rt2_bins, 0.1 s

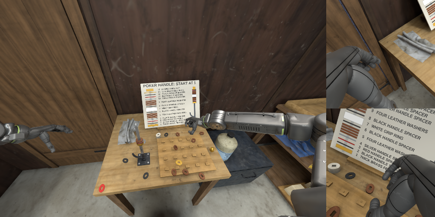R 522 -242 128, 0 44 -90, 100 0 0, 24, tips 14 14 91, 14 64 91, 5 37 62, -9 34 56, -18 33 50. L 521 370 202, -9 -33 -94, -97 26 0, 81, tips 13 10 103, 18 -89 104, 3 -90 105, -11 -90 102, -24 -88 86. Base. Camera 137 -17 621, 77 -16 -62, -21 -98 0

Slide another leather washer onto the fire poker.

0 132 111 122 128 127 130 181 128 128 128 128 128 128 128 128 128 128 128 128 128 128 128 128 128 128 128 128 128 0 128 128 128 128 128 128 128 128 128 128 128 128 128 128 128 128 128 128
